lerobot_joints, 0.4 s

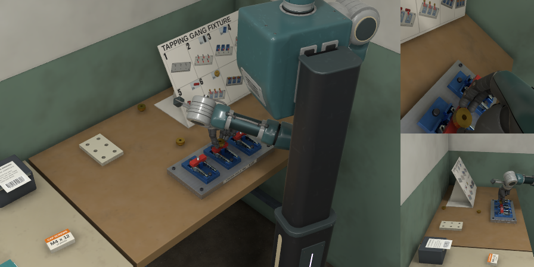R joints -4 -8 -55 98 -49 -114 102, 305 62 84, 4 -4 -100, 48 -87 6, 26, tips 9 26 124, 24 67 125, 6 68 125, -10 42 56, -22 42 51. Torso joints 862. Base. Camera -883 628 1159, 72 -30 -62, -39 -92 0
{"j1.pos": -4.4, "j2.pos": -8.0, "j3.pos": -55.0, "j4.pos": 97.7, "j5.pos": -49.0, "j6.pos": -113.9, "j7.pos": 101.7, "grip.pos": 27, "thumb_x.pos": 9.3, "thumb_y.pos": 26.0, "thumb_z.pos": 124.0, "index_x.pos": 24.1, "index_y.pos": 67.0, "index_z.pos": 125.1, "middle_x.pos": 6.3, "middle_y.pos": 67.7, "middle_z.pos": 124.5, "ring_x.pos": -9.8, "ring_y.pos": 42.0, "ring_z.pos": 56.2, "little_x.pos": -21.8, "little_y.pos": 41.9, "little_z.pos": 50.9, "t1.pos": 861.6, "forward.pos": 0.0, "left.pos": 0.0, "turn_left.pos": 0.0}

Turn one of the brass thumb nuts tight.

{"j1.pos": -2.6, "j2.pos": -0.5, "j3.pos": -61.2, "j4.pos": 105.6, "j5.pos": -44.8, "j6.pos": -109.5, "j7.pos": 90.6, "grip.pos": 39, "thumb_x.pos": 13.9, "thumb_y.pos": 20.2, "thumb_z.pos": 123.8, "index_x.pos": 24.0, "index_y.pos": 72.5, "index_z.pos": 125.1, "middle_x.pos": 6.3, "middle_y.pos": 73.2, "middle_z.pos": 124.5, "ring_x.pos": -9.8, "ring_y.pos": 39.9, "ring_z.pos": 60.5, "little_x.pos": -21.3, "little_y.pos": 40.2, "little_z.pos": 55.7, "t1.pos": 861.6, "forward.pos": -0.1, "left.pos": 0.2, "turn_left.pos": 0.0}
